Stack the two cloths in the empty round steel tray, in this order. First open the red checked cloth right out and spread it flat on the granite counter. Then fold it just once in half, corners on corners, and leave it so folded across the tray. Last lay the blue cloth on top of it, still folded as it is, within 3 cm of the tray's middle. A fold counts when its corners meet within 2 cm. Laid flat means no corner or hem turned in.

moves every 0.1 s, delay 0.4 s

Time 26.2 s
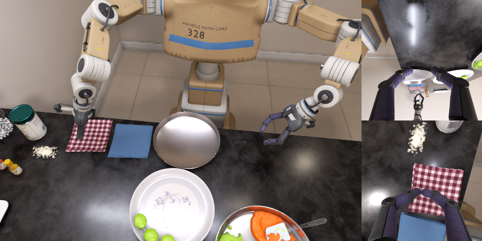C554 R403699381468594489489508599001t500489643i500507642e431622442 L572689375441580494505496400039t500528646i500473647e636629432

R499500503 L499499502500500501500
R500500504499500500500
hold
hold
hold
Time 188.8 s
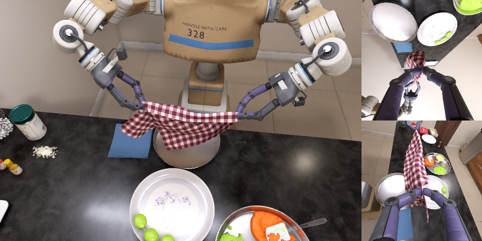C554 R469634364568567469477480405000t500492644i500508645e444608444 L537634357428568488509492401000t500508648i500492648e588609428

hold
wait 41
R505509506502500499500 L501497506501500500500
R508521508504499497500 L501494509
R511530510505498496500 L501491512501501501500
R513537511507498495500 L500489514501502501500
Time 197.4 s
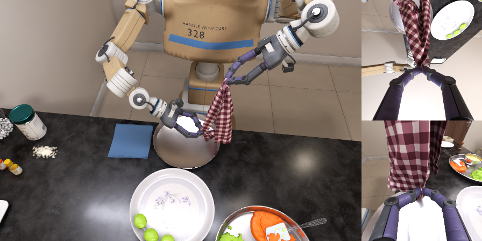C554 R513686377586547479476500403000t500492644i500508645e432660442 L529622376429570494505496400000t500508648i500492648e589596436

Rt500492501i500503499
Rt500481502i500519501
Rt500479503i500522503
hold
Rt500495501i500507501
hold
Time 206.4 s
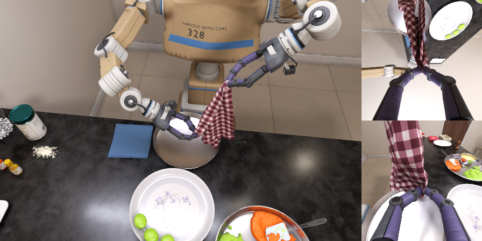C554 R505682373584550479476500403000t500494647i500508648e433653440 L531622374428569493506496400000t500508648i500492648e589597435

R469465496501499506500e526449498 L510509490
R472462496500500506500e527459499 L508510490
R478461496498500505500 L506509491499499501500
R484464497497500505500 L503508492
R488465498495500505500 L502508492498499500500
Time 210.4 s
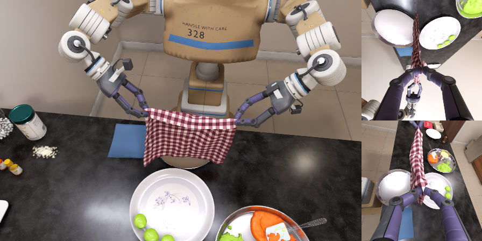C554 R471642364566571475482483403000t500494647i500509649e444610443 L537643358430571492505494400000t500508648i500492648e589612427

R506523529505498509500 L505525530502501495500t500474485i500535478e529503496
R506524530504498509500 L505525530502501496500t500472484i500538475
R505525529503499508500 L505525530501501497500t500470481i500540471
R504523529502499506500 L504523529500501498500
R504522528 L503522528
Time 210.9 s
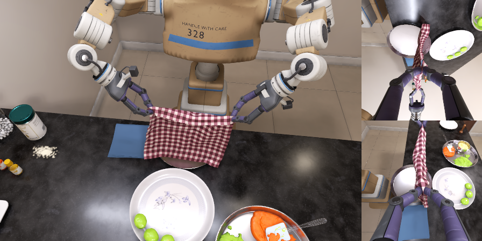C554 R472655377565576490487497401000t500494647i500509649e438609445 L537655370440580498501499400000t500508647i500492648e594608428

R504521527 L503521528i500540472
R503520527 L503520527t500472483i500537475
R503519527 L503520526t500471483i500539474
R504519526 L503519525t500472483i500537475
R503516522 L503516522t500475485i500534478
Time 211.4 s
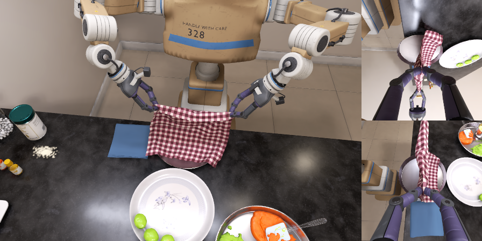C554 R474668391557582493489499401000t500494647i500509649e422613451 L539668384443582499501499400000t500508647i500493648e615616426

R502512517 L503513517t500481490i500526486
R502506509 L502506510t500483492i500522489
R501501504501499501500
hold
R501499501500500500500 Lt500483492
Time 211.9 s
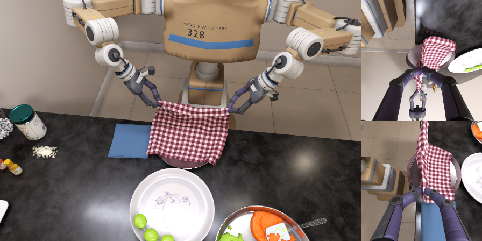C554 R475678403557582493489499401000t500494647i500509649e409622457 L540678396443582499501499400000t500508647i500493648e625625427

hold
L500499501500500499500
hold
hold
hold
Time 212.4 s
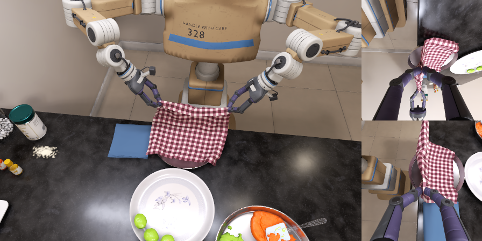C554 R475679404556582494489500401000t500494647i500509649e408623457 L541679398443582499500500400000t500508648i500492648e627626427

hold
R500498501 L501498501
R500498500 L501498500
hold
hold
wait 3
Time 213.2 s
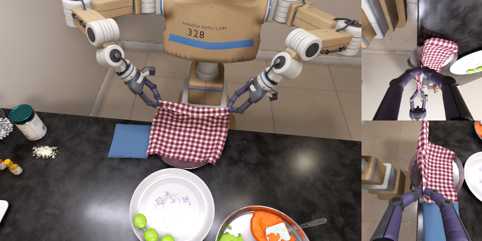C554 R475679404556582494489500401000t500494647i500509649e409623457 L541679397444583500500500400000t500508648i500492648e626626427

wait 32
R499500495500501501500 L498500494500502500500
R498501487 L496501486500503499500
R496503480500502502500 L495503478500504499500
R495505476501502502500 L494505474500504499500
R495507475500502501500 L493507473499503499500t500482491i500524487
R495510476 L492510473t500479489i500528484
R495513477 L493513474499500500500t500477487i500531481
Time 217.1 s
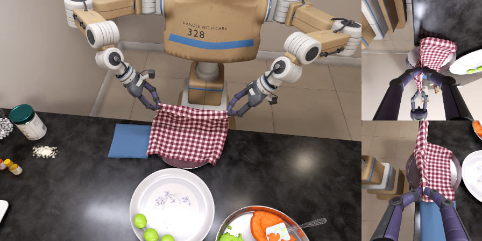C554 R474680400555583493488500401000t500494647i500509649e410623455 L540680393445583502497500400000t500508648i500492648e623625426

R495515478 L493515476t500474485i500535478
R496517479 L494517478t500472484i500538475
R496517481 L494518480t500470481i500540471
R496516484e525509486 L495517482499499501500
R497516485e525510487 L494516483
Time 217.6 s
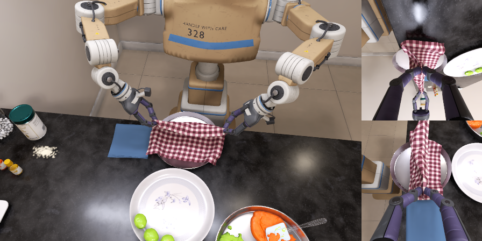C554 R471686386554584493487500401000t500494647i500509649e421623447 L536686378445584504493501400000t500508647i500492648e607625422

R498516489 L496516488i500540472
R498517494 L498517493
R500516499 L499517498
R501514501 L500515502
R501511502 L502512503t500475486i500534479
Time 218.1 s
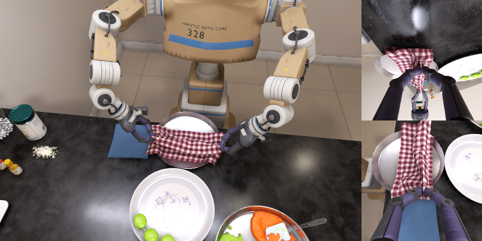C554 R469695375554584493487500401000t500494647i500509649e433627440 L532696367445583504493500400000t500507647i500493648e589630421

R501509503 L502508503t500481491i500526487
R501504503 L501504503t500484492i500522489
hold
hold
L502498504
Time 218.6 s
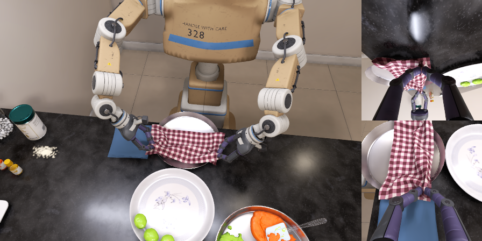C554 R468704374554584493486500401000t500494647i500509649e436633438 L532704364445583504493500400000t500507647i500492648e584637421

hold
hold
hold
R501499504 L502498505
R501499505 L502498506500500499500
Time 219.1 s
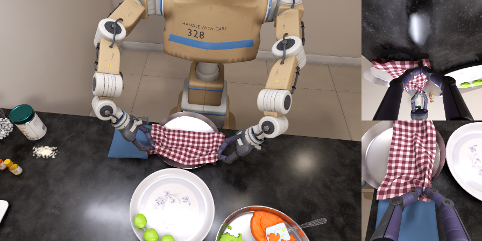C554 R468705374554584492486500401000t500494647i500509649e436634438 L532705364445583504493500400000t500508647i500492648e583638421

hold
hold
R502498503 L502499504
hold
hold
hold
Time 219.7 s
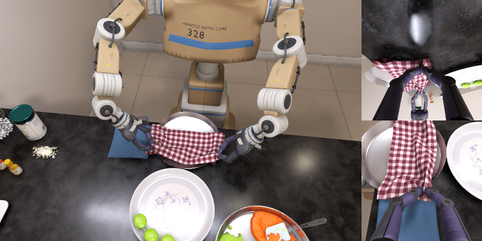C554 R468705374554584492486500401000t500494647i500509649e435634438 L532705365445584504493500400000t500508647i500492648e584637421

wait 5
R498500500 L499500499500499501500
R496501497 L497500496
R497500498 L498499499499500500500
R500499501 L500498502
hold
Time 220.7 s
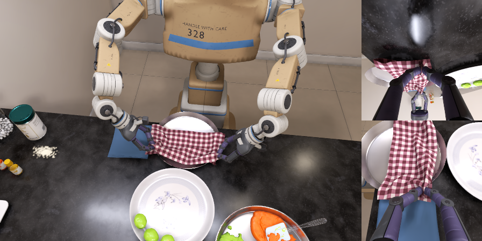C554 R468705374554584492486500401000t500494647i500509649e436634438 L532705365445584504494500400000t500508647i500492648e584637421

hold
hold
Rt500529482i500458471 Lt500484492
Rt500518488i500470481 Lt500492495i500513493
Rt500497497i500496494 Lt500507498i500496497
Rt500481499i500515498 Lt500517499i500483499
